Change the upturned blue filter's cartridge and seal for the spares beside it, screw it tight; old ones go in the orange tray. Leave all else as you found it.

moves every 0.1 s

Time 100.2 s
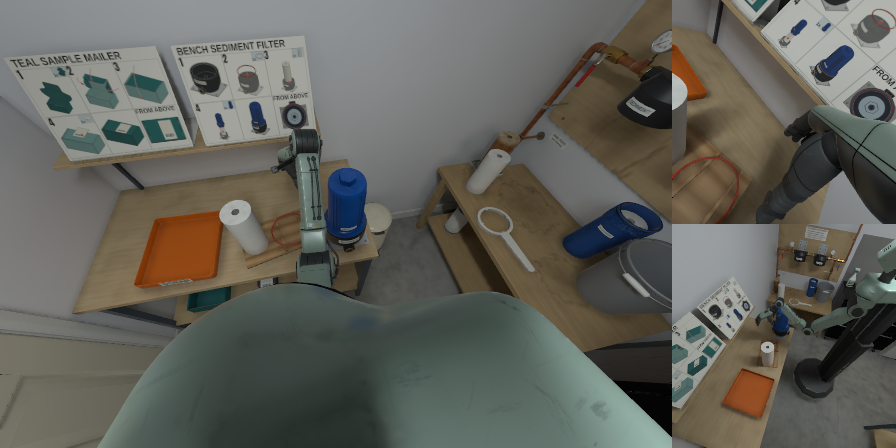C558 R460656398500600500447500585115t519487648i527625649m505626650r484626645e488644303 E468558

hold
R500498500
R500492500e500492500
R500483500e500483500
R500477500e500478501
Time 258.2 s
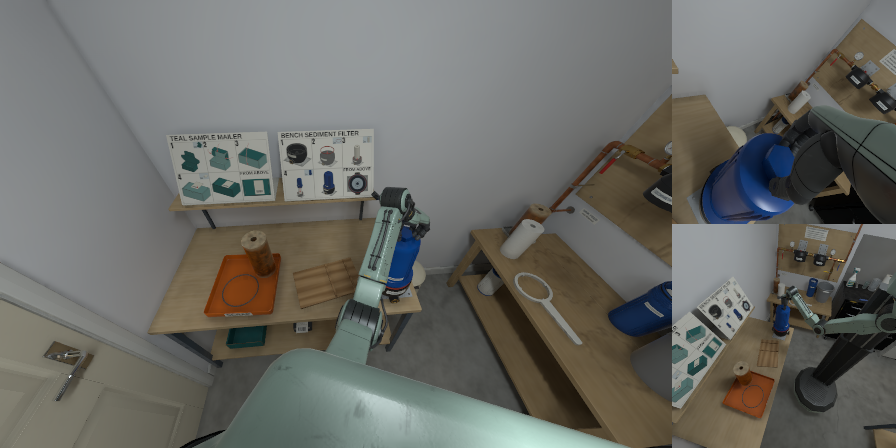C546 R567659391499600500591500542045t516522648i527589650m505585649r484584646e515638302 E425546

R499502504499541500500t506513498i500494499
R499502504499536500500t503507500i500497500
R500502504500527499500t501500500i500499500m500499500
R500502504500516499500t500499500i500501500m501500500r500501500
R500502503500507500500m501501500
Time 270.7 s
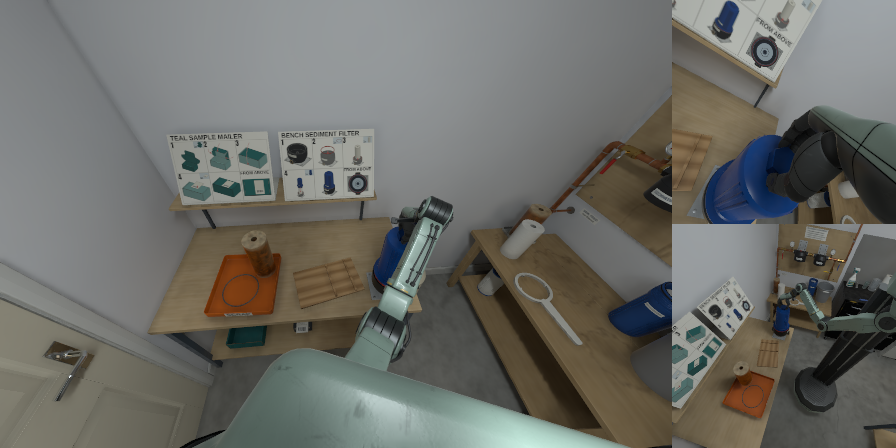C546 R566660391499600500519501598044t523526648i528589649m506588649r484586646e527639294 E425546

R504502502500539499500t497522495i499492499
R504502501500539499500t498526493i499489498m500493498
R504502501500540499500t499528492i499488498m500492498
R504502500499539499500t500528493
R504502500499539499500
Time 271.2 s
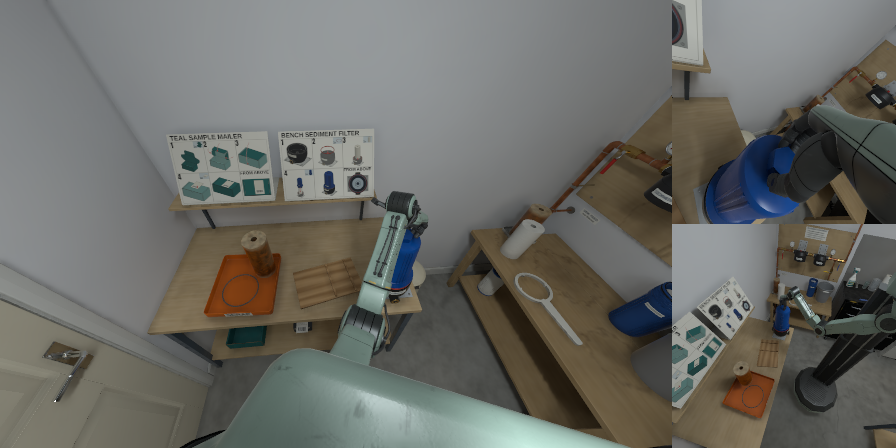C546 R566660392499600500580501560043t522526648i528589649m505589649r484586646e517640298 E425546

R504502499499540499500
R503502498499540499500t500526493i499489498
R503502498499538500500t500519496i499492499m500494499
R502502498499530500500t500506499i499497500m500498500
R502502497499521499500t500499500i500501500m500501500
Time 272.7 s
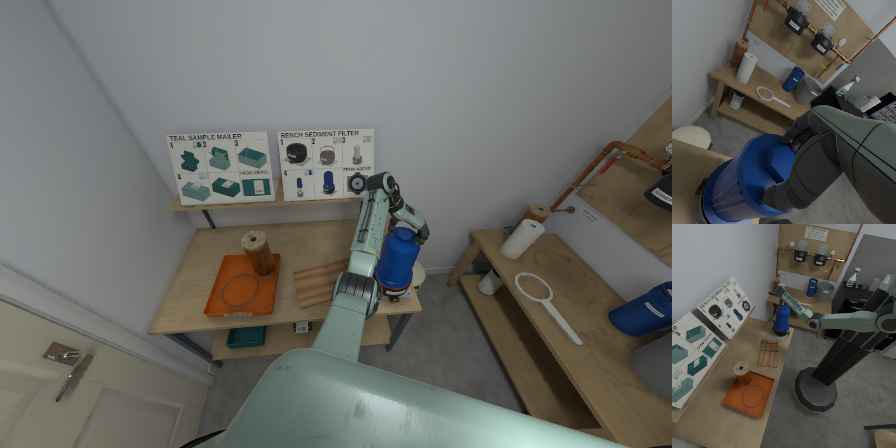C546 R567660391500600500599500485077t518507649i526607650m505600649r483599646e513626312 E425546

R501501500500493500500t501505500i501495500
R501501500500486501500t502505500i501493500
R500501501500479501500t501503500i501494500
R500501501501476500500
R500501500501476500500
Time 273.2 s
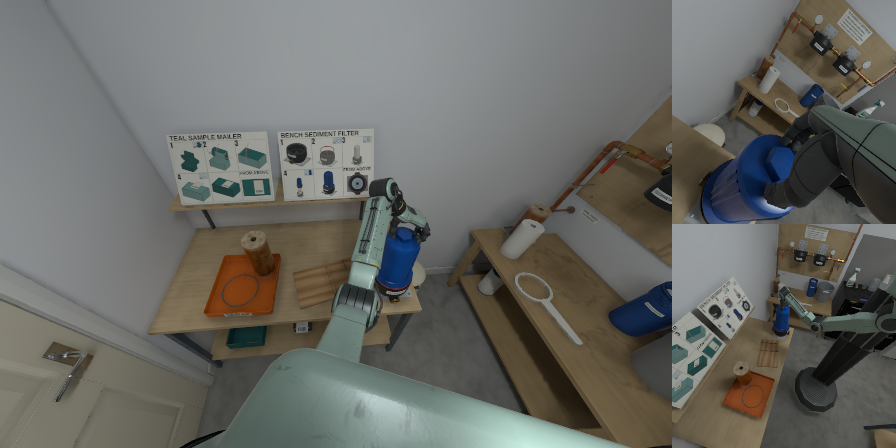C546 R567660392500600500599500514070t519512649i527600650m505603650r483600646e513633306 E425546

R500501500500476501500
R500501500500475501500t500513499i500493500m500496499r500496500
R500501500501475500500t502528496i499485499m501491499
R500501500501477500500t503541491i499476497m501486498r500496499
R501501500500479500500t503537490i500479496m500487498r500496499
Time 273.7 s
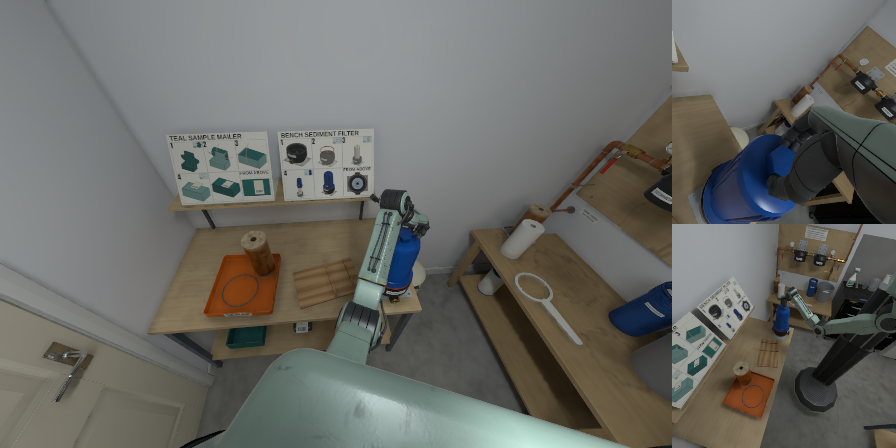C546 R566660391500600500583500556048t522525648i526590649m506595649r483596646e516640299 E425546

R502500501500487500500t501537488i500478495m500488498r500495500
R503501502501502501500t501537488i500475495m500490499r500493500
R503501502501517501500t501537488r500494500
R502502501500529500500t503538487
R502502501499537500500t503536488i500478494
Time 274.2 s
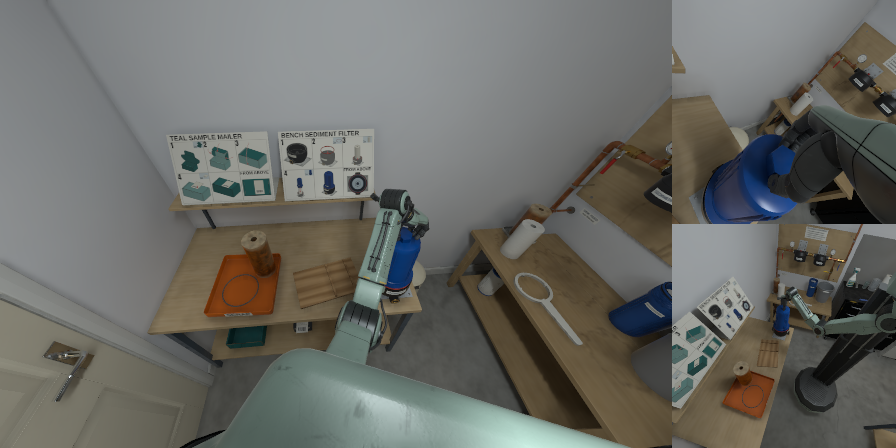C546 R566660392500600501590500545045t520526648i527589650m506591649r484587645e515639300 E425546

R502502501499540500500t503532491i500481496m500492499
R502502500499537500500t501521495i500487498m500495499
R502502499499529500500t501505499i500497500m500499500
R502502499499519500500t500500499i499500500m500501500r500501500
R501502499500509500500t501500500i500501500
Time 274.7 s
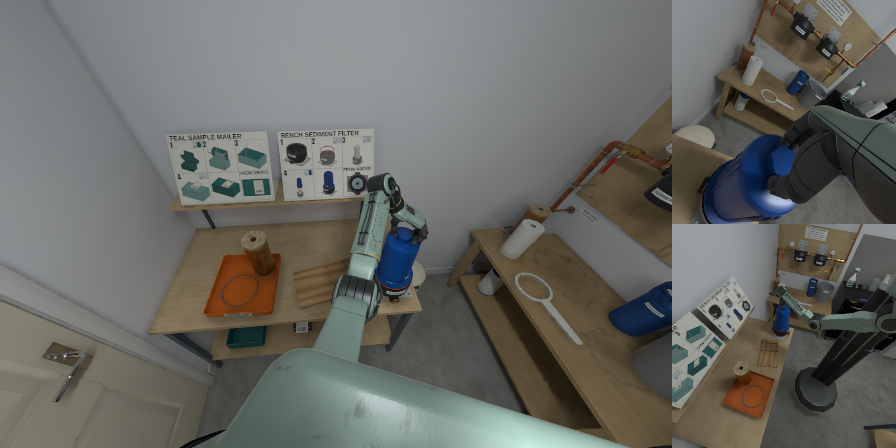C546 R567660392500600500599500487048t520523648i527589650m506592649r484587645e513627311 E425546

R500502499500502500500t500501500i500502500m500501500r500502500
R500501499500498500500t500501500m500501500r500502500
R500501500499495500500t500498500i500505500m500504500r500504500
R501501500499489500500t499491500i500509500m500507500r500508500
R501501500500481501500t499487500i500512500m500509500r500510500
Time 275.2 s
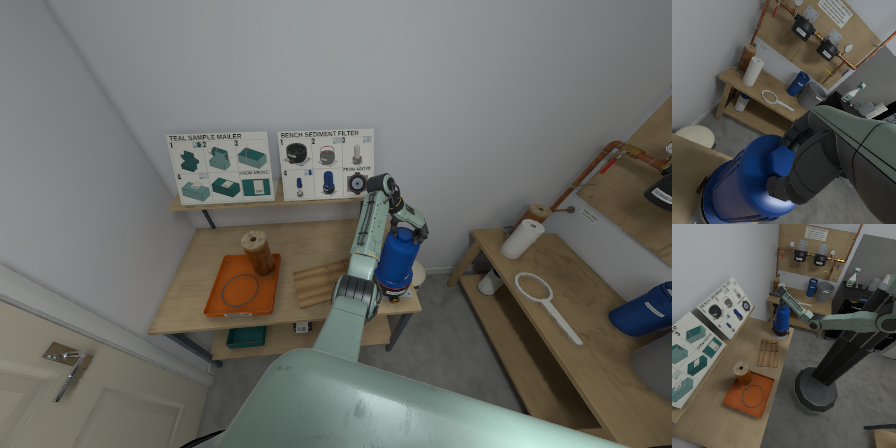C546 R567660392500600500600500494055t521521648i527594650m506596649r483592645e513628310 E425546

R500501499500471501500t499487500i500511500m500506500
R500501499500463500500t499495500m500502500
R500501500501461500500t500501501m500499501
R500501500501460501500t500503500i500496500
R500501500500460501500t500502500i501500500m500500501
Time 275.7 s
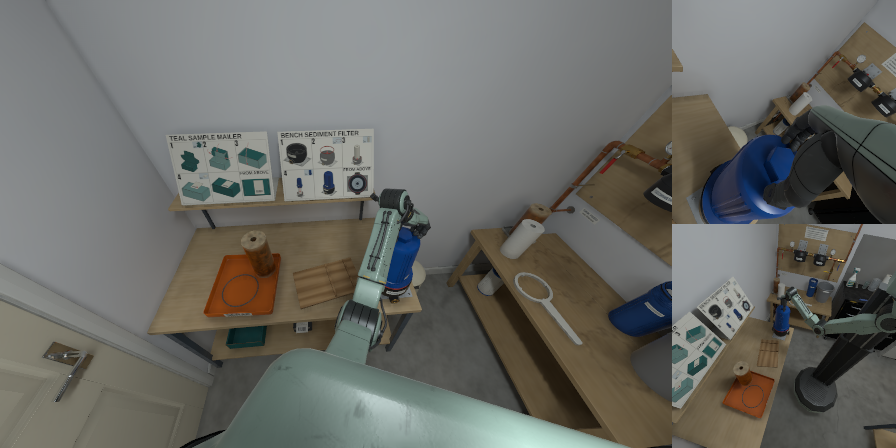C546 R567660392500600500582500557072t520511649i527604650m505600650r483600645e516640299 E425546

R500501500500461500500t500502500i500497500m500499500
R500501501501461501500t500507500i500496500m500498500
R500501501501461501500t500508500i500495500
R500501500500461501500r500496500
R500501499500462501500t499506500i500495500m500497500r500493500
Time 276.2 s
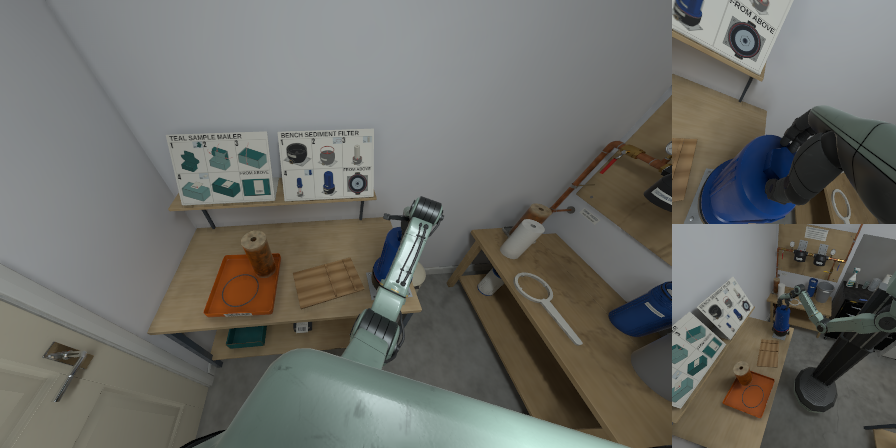C546 R567660392501600499522501597061t521518649i527599650m505598650r483599645e526639294 E425546

R501501500501462501500t499506499i500495500m500496500
R501502500500461501500t499507499i500494500m500496500r500496500
R502502501500465501500t498509499i500494500m500496500r500497500
R502502501500473501500t498510499i500493500m500496500r500497500
R502502501500486500500t497512499i500493500
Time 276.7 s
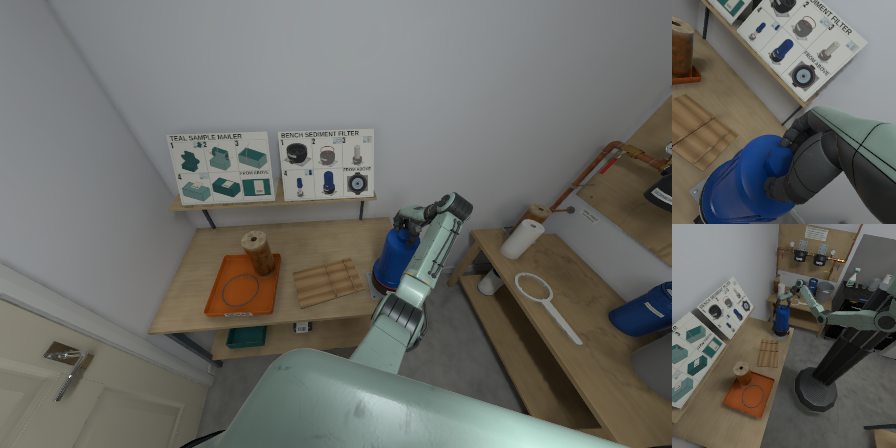C546 R567660391500600500459500591054t523520649i527595650m505592650r483591645e537628299 E425546

R501502502500503500500t497513498i500493499m500497499r500497500
R500502502500518500500t497515498i500493499m500496499r500497500
R500502503500530500500t498516497i500493499m500496499r500497500
R500502503500537499500t501517497i499492499m500497500r500498500
R500502503500539499500t503519497i499491499m500497500r500498500
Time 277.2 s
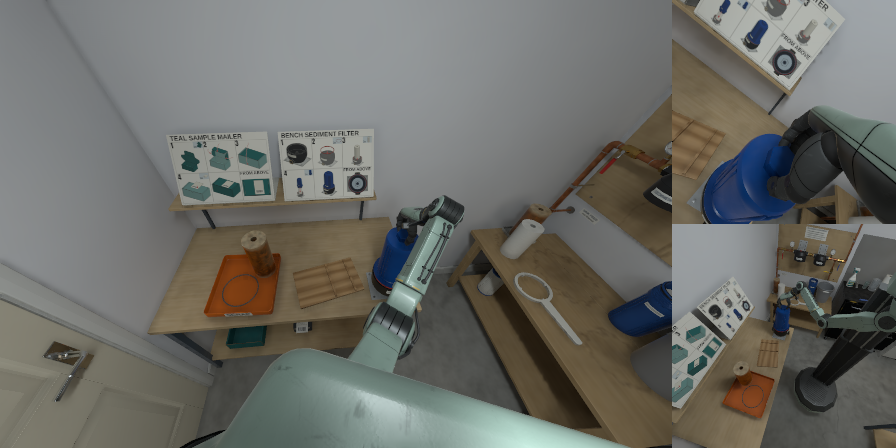C546 R567660391499600499495501600048t520522648i528591650m505588649r484587645e531636295 E425546

R501502503500539499500t503520497i499490499m500496500
R501502503500539499500t504521496
R501502502500539499500
R501503502500540499500t504523495i499489498
R501503503500540499500t504524495m500496499
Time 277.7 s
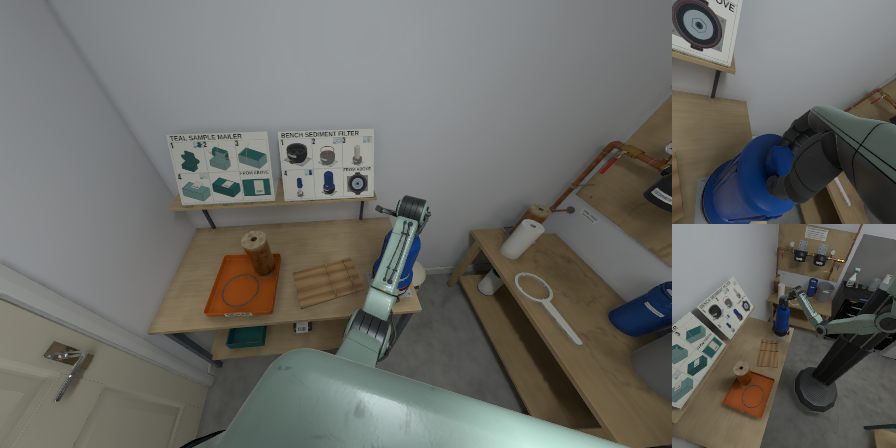C546 R567660391499600500564500577047t521523649i528590650m505587649r484586645e519642295 E425546

R501503502499539499500
R501502502499539500500t504526495i499487498m500495499
R501502502499539500500t505528493i499485497m500494498r500498500
R501503502499539499500
R501502502499535499500t503516497i499491499m500496499r500499500
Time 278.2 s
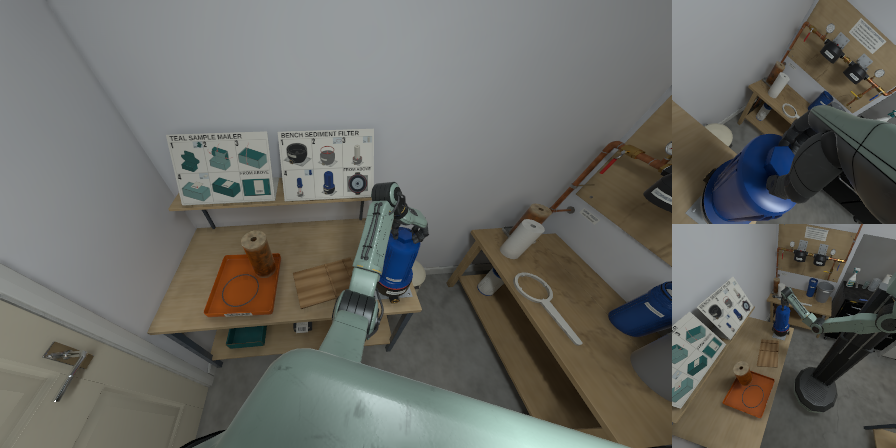C546 R567661392500600501599500513046t521523649i528590650m504587649r484584645e513633306 E425546

R501502501499527500500t500501500i500499500m501500500r500501500
R501502501499517500500t499499500i500501500m500501500r500502500
R501502501500508500500t499499500r500503500
Rt501499500i500502500m500501500
Rm500502500r500502500
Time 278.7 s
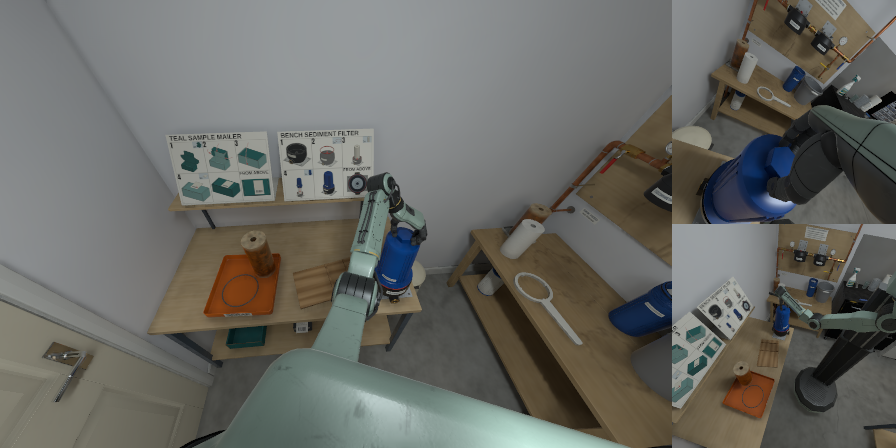C546 R567661392500600501599500485050t519521649i528591650m504589649r483587645e513626312 E425546

Rt502496500i500506500m500505500r500505500
Rt501491500i500511500m500509500r500511500
Rt500489500i499513500m501508500r500511500
Rt499490500i499511500
Rt499493500i499508500
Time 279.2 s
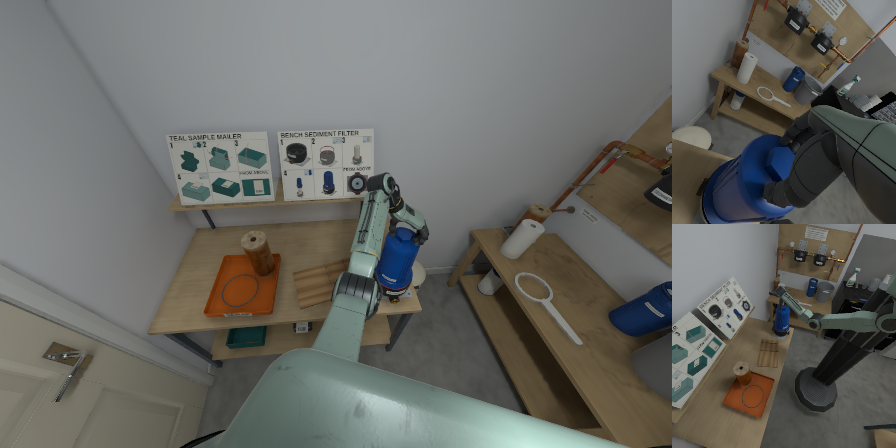C546 R567661392500600500599500485070t520511649i527604650m505598649r483599645e513626312 E425546

Ri500502500m500502501
R500501500500498500500t499500500i500499500
R500501500500495500500t500504500i500494500
R500501500500489500500t500505500i500494500
R500501501500482501500t500502500i500498500m500501500
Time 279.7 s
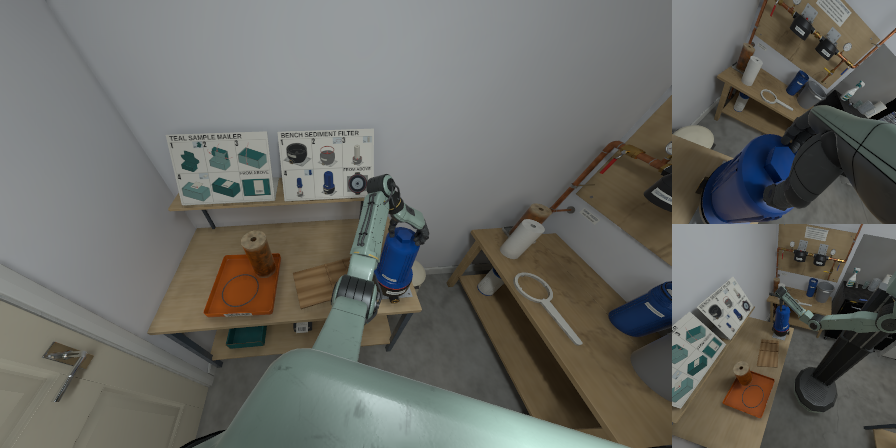C546 R567661391501600500600499493070t520510649i527602650m505598650r483599645e513629310 E425546

R500501501500478501500t500512500i500495501m500498500
R500501500500478500500t501520498i500490500m500495499
R500501500500479500500
R500502500500480500500t500515498i500491499m500492499r500492500
R502501500501480500500t501525495i500487498m501491499
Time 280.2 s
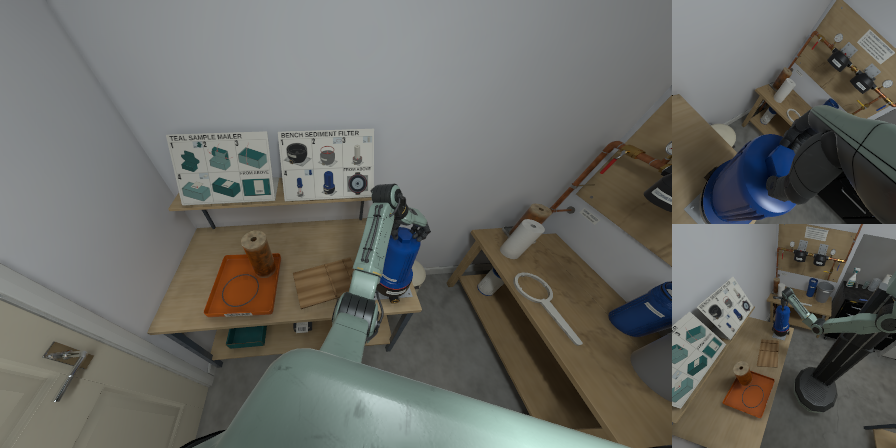C546 R567661392501600500595500532051t522523648i527593650m505594649r483598645e514637303 E425546

R503501500500480501500t501533491i500484497m501488498
R503501500500480501500t499533491
R503501500501482500500t498538488i500481496m501483497r500497500
R502501500501495500500t498539488r500493500
R503501500500511500500i500481496
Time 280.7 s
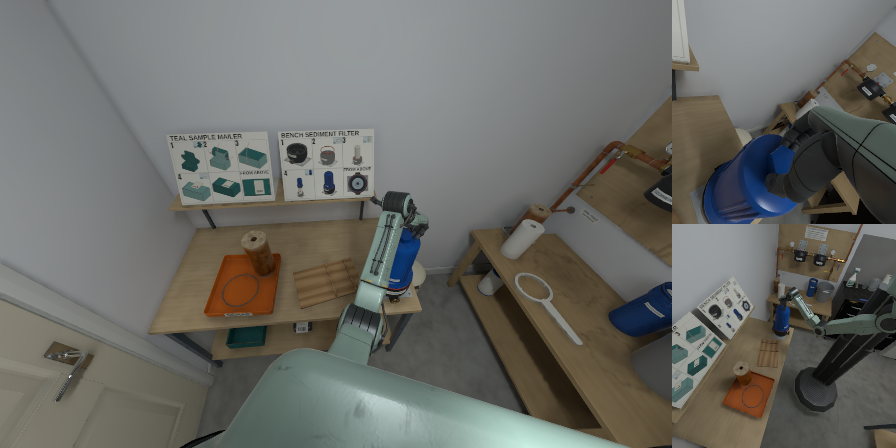C546 R566661392500600500582500557046t523525648i527589649m505591650r483589645e516640298 E425546

R503501500500523500500m500483496
R502502500500531500500t499537488i500483496m500484496
R502502500500535500500t498534489i500485497
R502502499499535500500t498527493i500488498m500488497
R502502499499529500500t499510498i500495499m500495499
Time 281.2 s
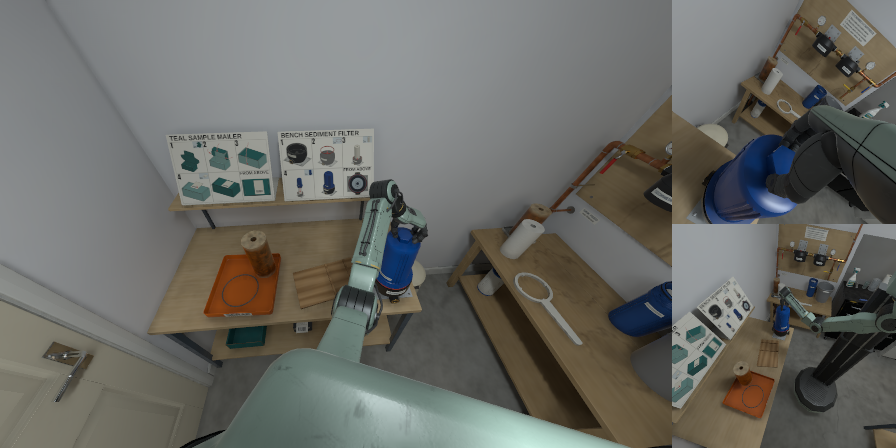C546 R567661392500600500600500505046t523524648i527588649m505591650r483585645e513631308 E425546

R501501498499522500500t500500501i499500500m500500501
R501501498500512500500t500499500i500501500m500501500r500501500
Rr500502500
R500502499500499500500t500501500i500501500m500502500
R500501499500496500500t499499500i500503500m500503500r500503500
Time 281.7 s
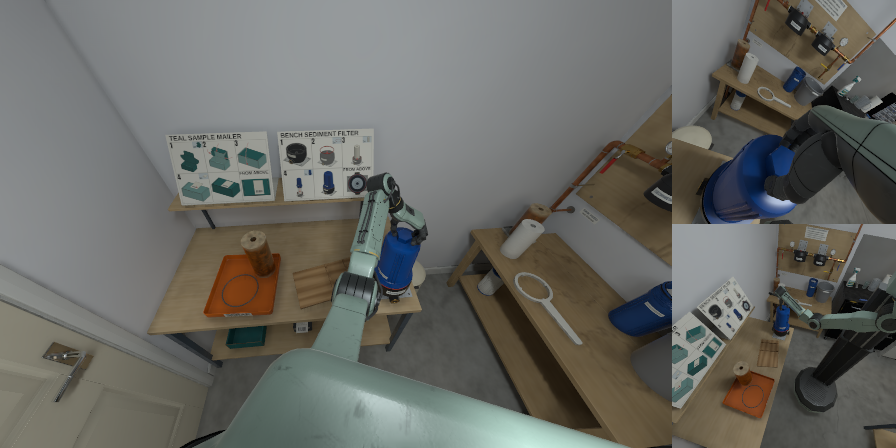C546 R567661392500600500599500486051t523521649i527590649m505592650r483587645e513626312 E425546

R500501499500491500500t498493500i500506500m500507500r500508500
R500501500500484500500t496489499i500509500m500511500r500513500
R500501500500474500500t495488499m500511500
R500501499500465500500m500509500
R500501499500461500500t499499501i501502501
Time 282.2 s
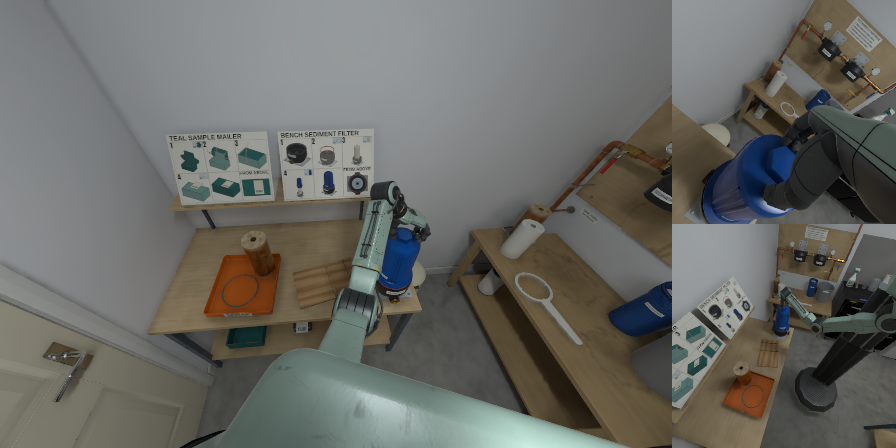C546 R567661392500600500597500525073t519510648i527599649m505604649r483600645e513635304 E425546

R501501500500460500500t500503501m500503501
R500501501500459501500m500500501
R500501501501460501500m500495500
R500502501501461501500i500498500m500498500
R500501500500461501500t500503500i500499500r500499500
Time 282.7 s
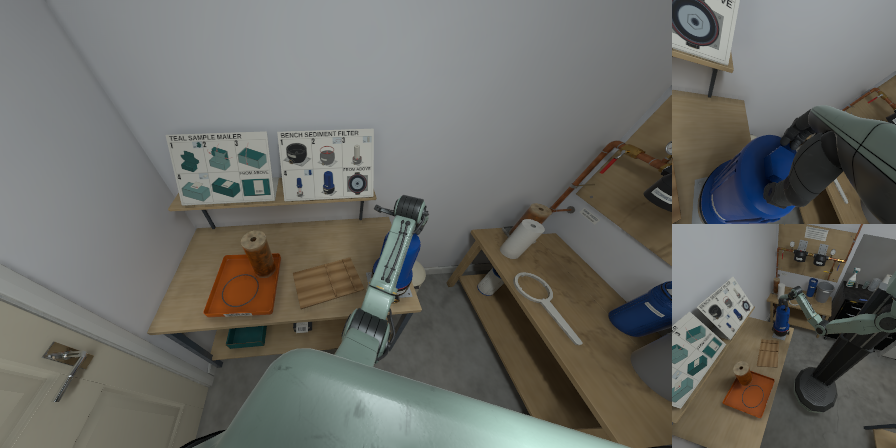C546 R567661392501600500554500584071t520512649i527601650m505605650r483600645e520641295 E425546

R500501499500461501500t500507500i500497500m501499500
R500502499500462501500t500507500m500498500r500498500
R500501500500462501500
R500502500500461501500
R500502499500463501500t498504500i500495500m500498500
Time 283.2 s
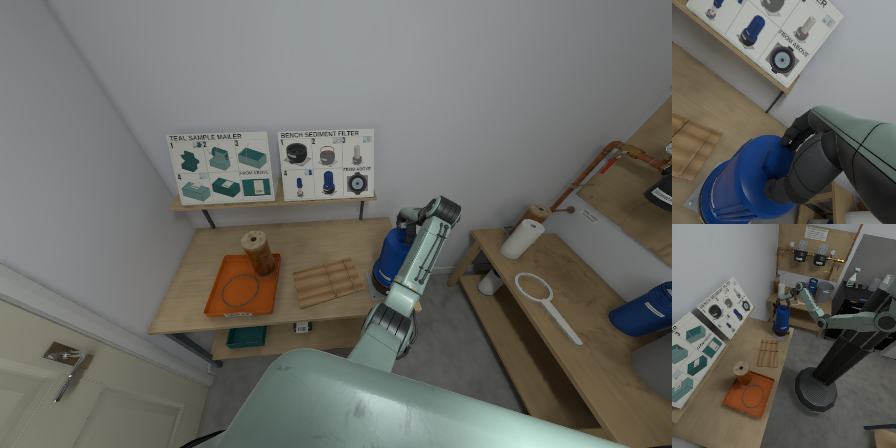C546 R567661392501600500484500599066t521517649i527601650m505604650r483598645e532634296 E425546

R500502499500471501500r500498500
R501502500500482501500t499505499i500494500m500498500
R501502501500498500500t499506499i500495500m500497500r500497500
R501502501500513500500t498508499i500494500m500497500r500497500
R500502501500527500500t498509499i500494499m500496500
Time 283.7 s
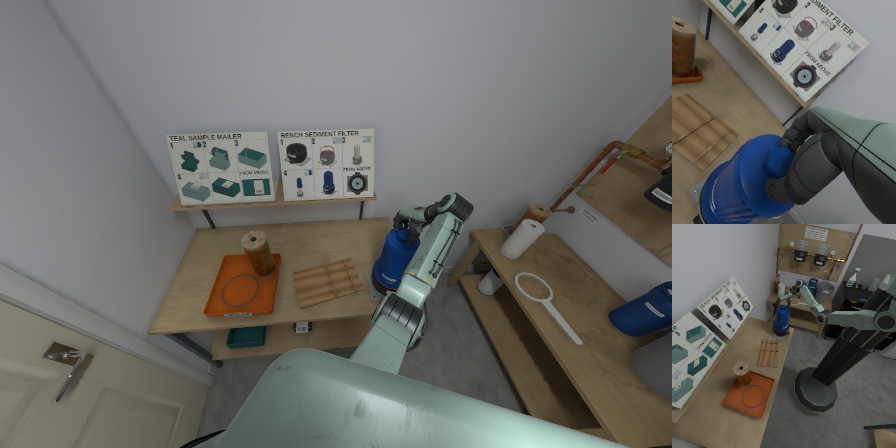C546 R567661391500600500465500594059t521519649i527595650m505600650r483595645e536630298 E425546

R499503501500536500500t500511499i500494499m500496500r500497500
R499503501500539499500t501512498i500494499m500496499r500497500
R498503502500539499500t503513499i500495500m500496500r500497500
R497503503500539500500t504513499i499494500m500496500r500497500
R498503503500539500500t505515498i499493499m500496500r500497500
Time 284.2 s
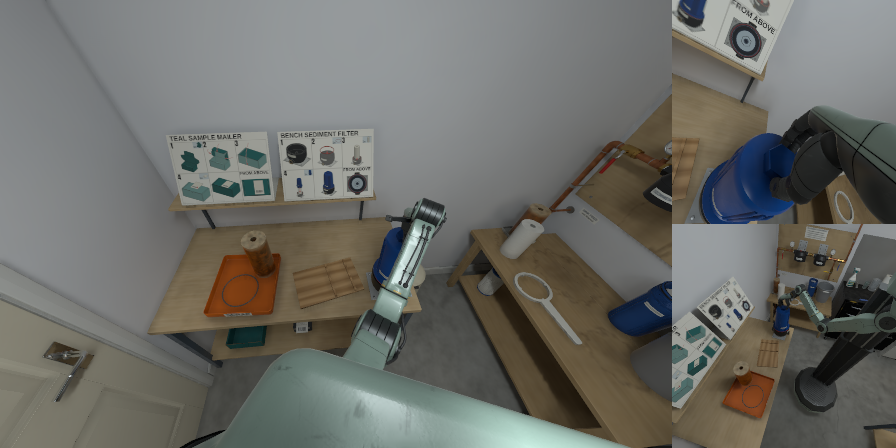C546 R567661391499600500535500594050t515523648i527590650m505594649r483591645e524641294 E425546

R498503503500539499500t506517498i500492499m500496500r500497500
R498503503499539499500t506519497i500491499m500496500r500497500
R499503504499539499500t507520497i500490499
R499503504500539499500t507521496i499489498m500497499r500498500
R499503504500539499500t508522496i499489498
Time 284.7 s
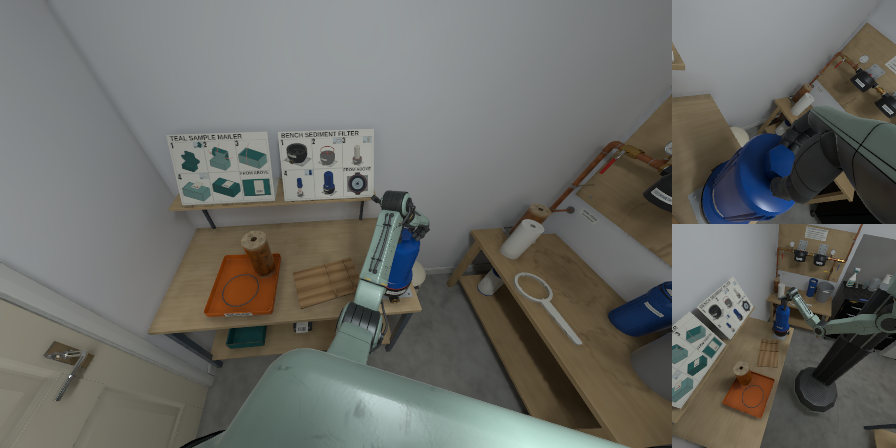C546 R567661391499600501589500545046t514524648i527589650m505590649r483587645e515639300 E425546

R499503504499539500500t508523495i499488498
R500503504499537500500t506516498i500491499
R500503504499530499500t502505500i500497500m500499500
R500502503499520500500t500499500i500501500m500501500r500501500
R500502503499510500500
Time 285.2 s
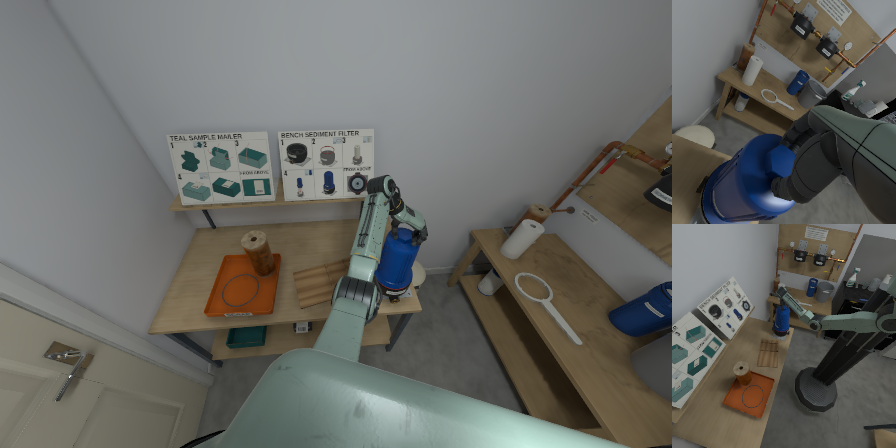C546 R567661391500600501599500488047t513523648i527589650m505591649r483586645e513627311 E425546

Rt502499500i500501500m500501500r500502500
Rt502499500i500502500m500501500r500502500
Rt503497500i500505500m500503500r500504500
R500502501t505491500i500509500m500507500r500509500
Rt507488500i501512500m500508500r500511500
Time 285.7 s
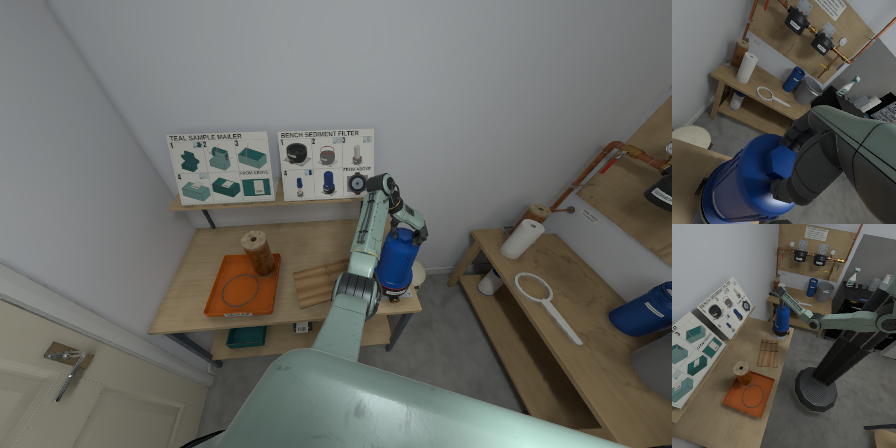C546 R567661391500600500599500485055t514520648i527593650m505595649r483592645e513626312 E425546

Rt508488500i501511500m500505500
Rt507491500i501509500
hold
R500502500500498501500t499502501m501500501
R500501500500493501500t497505501i499497501
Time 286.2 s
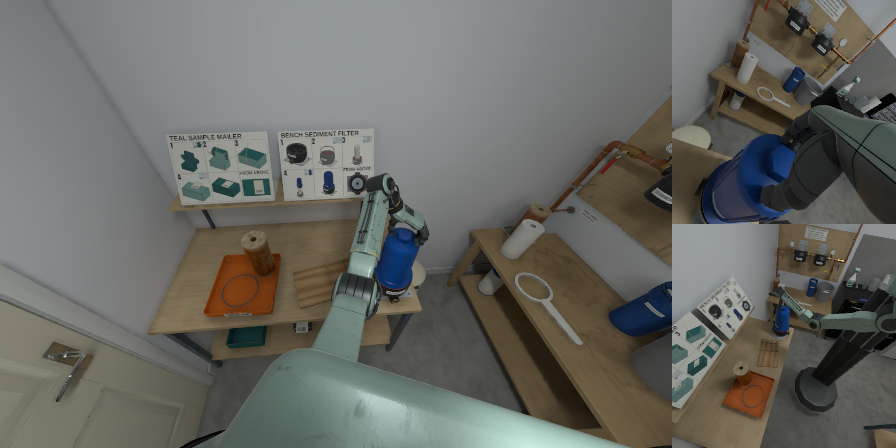C546 R567661391500600500599500486075t523508648i528605650m505599649r483600645e513627312 E425546

R500501501500485500500i499494500m501500501
R500502501500477500500
R500502501500468501500t499507500m500498500
R500503499500462501500t498509499i500498500
R500503498501461500500t498509499i500497500m500498500
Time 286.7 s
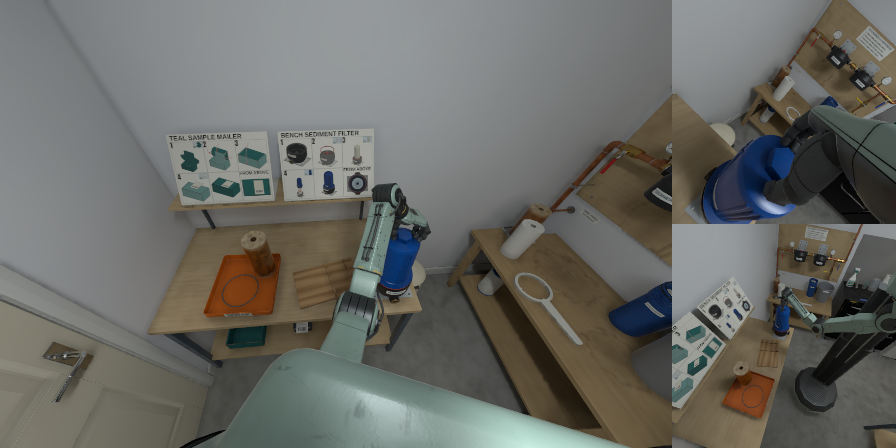C546 R567661392500600499594501534063t521516649i527599650m505597649r483600645e514637302 E425546

R500502499501461500500t499508499i500495500
R501502500500461500500t499509499i500494500m500494500r500492500
R502502500500461500500t497507500r500491500
R502503500500462501500t497504500i500498500
R502503500500462501500t497503500i501500500m500499500
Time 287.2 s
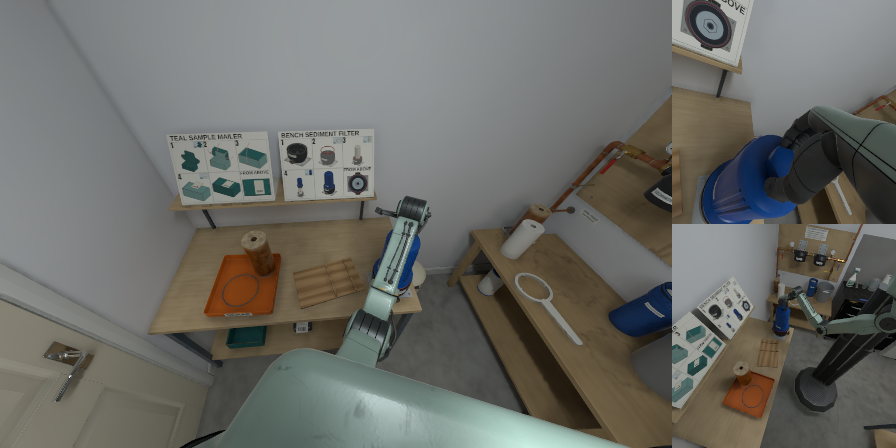C546 R567661392500600499547500588054t523520649i527595650m505591650r483592645e522641295 E425546

R503503500501462501500t497501500m500501500
R503503501501462501500t497511499i500496500m500498500
R502503501500461500500t498516497i500493499m500497499
R502503501500463500500t497520497i500491499m500494499r500498500
R503503502501471501500t497521496i500490499m500494499r500497500
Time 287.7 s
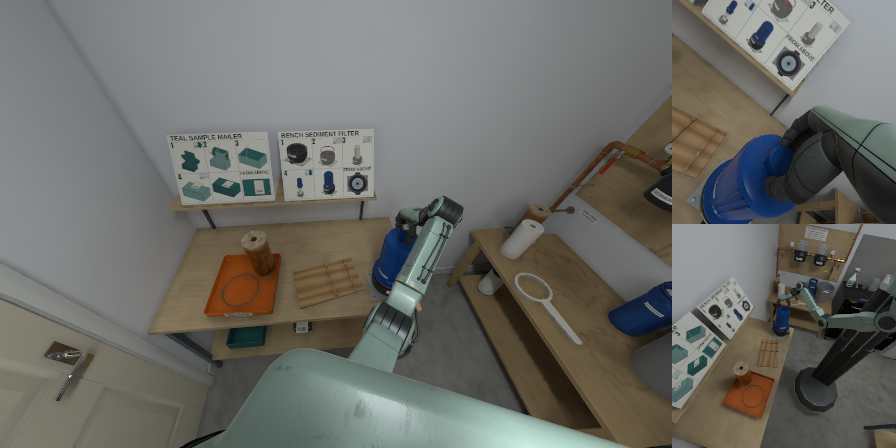C546 R566661392500600499478501598051t524521649i527591649m505590649r483591645e533634297 E425546

R502503503501479501500t497521496m500493499r500496500
R502503503501489500500t497523496i500495500m501492499
R501503504501498500500t496523496i500494500m501491499r500498500
R501504504500508500500t496524495i500493499m501491498
R501504503500517500500t496526495
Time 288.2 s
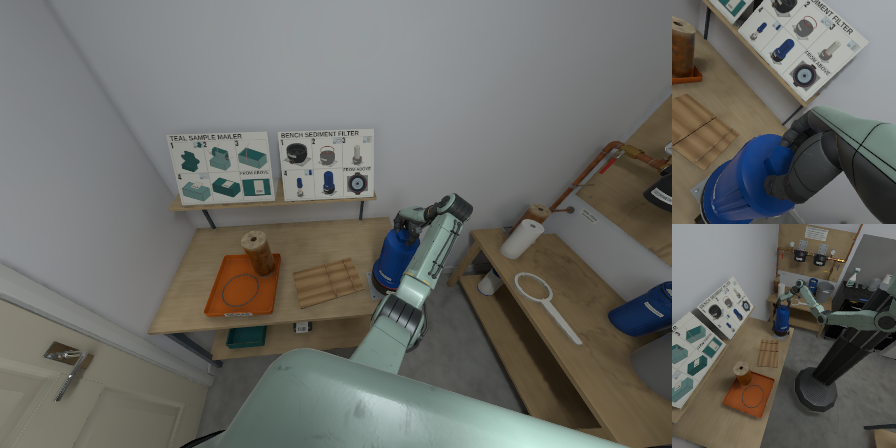C546 R567661391500600500465500594048t524521649i528588649m506589650r483586645e536630298 E425546

R502504503500527500500t498527494i499493499
R502504504500535500500
R502504504500539499500t500529494i499492499m500490498
R502504503500539499500
R502504503500539499500t500531492i499491498
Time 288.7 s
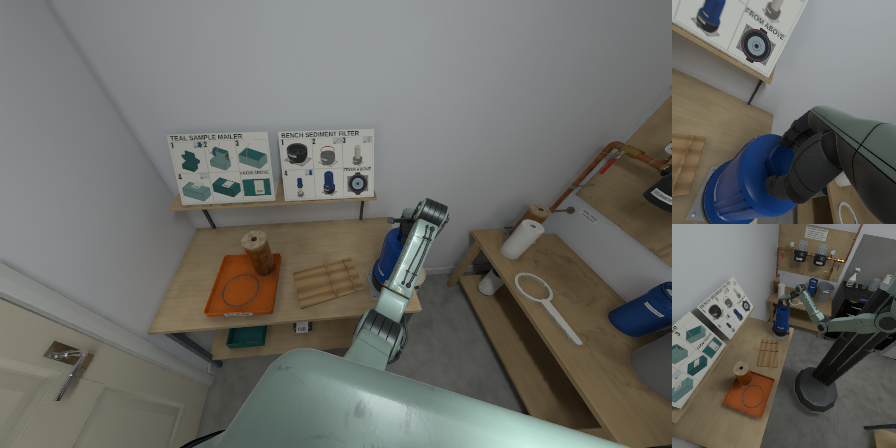C546 R567661392499600500527500596047t522522649i528588650m505589650r483586645e525640294 E425546

R502504503500539499500
R502504502500539499500t501532492i499489498m500489497
R503504502499539500500t501533491m500488497
R503504502499539500500
R503504501499540499500t501535491i499487498
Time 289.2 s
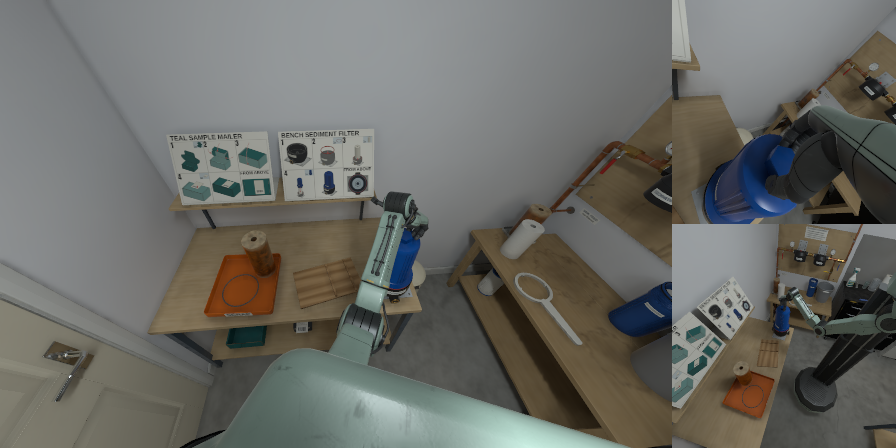C546 R567661392499600501585501553047t522522649i527588649m504589649r483586645e516640299 E425546

R502504501499540499500t502536490i499487497m501487497
R502504500499539500500
R502504500499537500500t502537489i499485497
R502504500499533500500
R502504499499528500500t503539488i499484496m501486496
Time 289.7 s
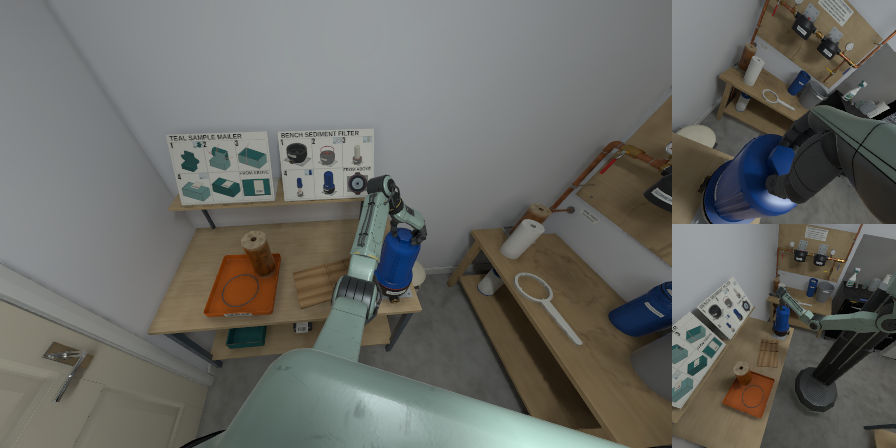C546 R567661392500600501599500485047t522523649i527588649m504590650r483586645e513626312 E425546

R501504499499524500500
R501504499500521500500t503540487i499483496m501485496
R501504499500518500500
R501504499499516501500
R501504499499513501500
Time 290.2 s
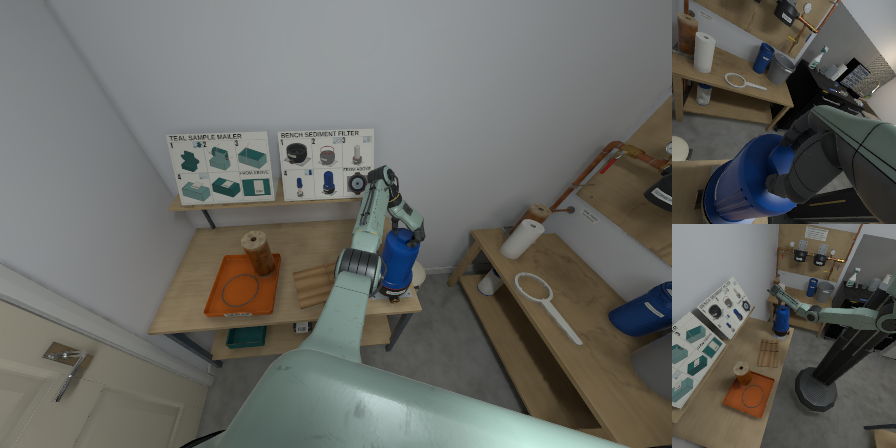C546 R567662392500600500586500450046t523524648i527589649m504590650r483586645e515611321 E425546

R501504499500507500500
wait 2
Rt501527494i500488498m501490498
Rt500506499i500497500m500497500
Rt500499500i500501500m500501500
R500504499r500501500
